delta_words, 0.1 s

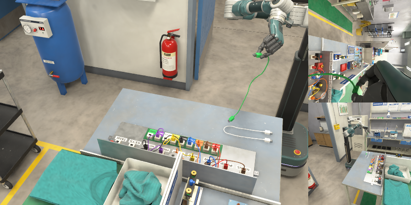R 410 697 1024, -68 70 -20, 28 -1 -96, 5, tips 16 34 124, 16 62 126, 7 45 65, -10 42 58, -22 42 52. Base. Camera 2003, -4 68 73, 100 5 0

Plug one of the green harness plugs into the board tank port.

R right 0 close 5t500508498i501492498m500500500r500500500l500500500 B500500500
